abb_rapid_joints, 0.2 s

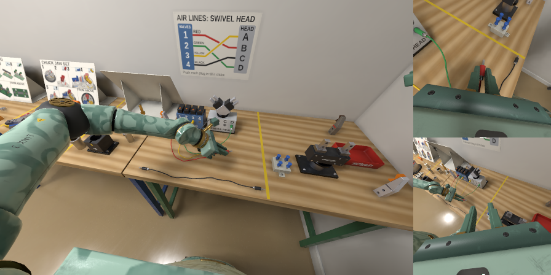R joints 154 84 -114 114 -88 82 -29, 431 -330 1336, 59 49 -64, 64 -77 0, 26. L joints 89 29 -111 95 -95 22 -15, 503 -10 980, 23 -70 -67, -95 -31 0, 13. Torso joints 396. Base. Camera 127 12 1435, 70 10 -71, 14 -99 0
T_ROB_R: MoveAbsJ [153.6,83.8,-113.9,113.8,-87.6,82.1,-29.0], vmax, fine, tool0;
T_ROB_R: g_MoveTo 26.1;
T_ROB_L: MoveAbsJ [89.0,29.3,-111.5,95.3,-95.4,21.7,-14.8], vmax, fine, tool0;
T_ROB_L: g_MoveTo 12.5;
Set_torso [395.7];
Set_base [0.0,0.0,0.0];

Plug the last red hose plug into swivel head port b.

T_ROB_R: MoveAbsJ [153.5,83.8,-114.0,113.9,-87.6,82.0,-28.9], vmax, fine, tool0;
T_ROB_L: MoveAbsJ [88.9,29.4,-111.3,96.7,-119.9,23.0,14.1], vmax, fine, tool0;
T_ROB_L: g_MoveTo 0.0;
